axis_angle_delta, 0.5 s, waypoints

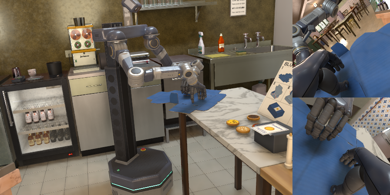R 527 -36 837, 1 0 -100, 18 98 0, 67, tips 15 6 125, 21 88 125, 4 88 125, -12 88 122, -27 89 109. L 414 45 854, -1 -37 -93, 6 93 -37, 35, tips 15 -23 124, 21 -73 125, 4 -73 125, -12 -73 122, -28 -75 109. Base. Camera 1130 -1536 1335, -53 80 -28, 85 53 -8

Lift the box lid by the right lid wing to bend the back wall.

right position: 0.0 -0.1 -0.9; rotation: -0.40 0.90 -0.17 0.5; gripper: 6.9; thumb: 0.1 0.0 0.0; index: 0.0 0.0 0.0; middle: -0.1 0.5 0.1; ring: 0.0 -0.1 0.0; little: 0.0 0.1 0.0
left position: 0.4 5.2 7.2; rotation: 1.00 -0.05 0.06 5.9; gripper: 3.6; thumb: 0.0 0.2 0.0; index: 0.0 0.0 0.0; middle: 0.0 0.0 0.0; ring: 0.0 0.0 0.0
base: 0.0 0.0 0.0
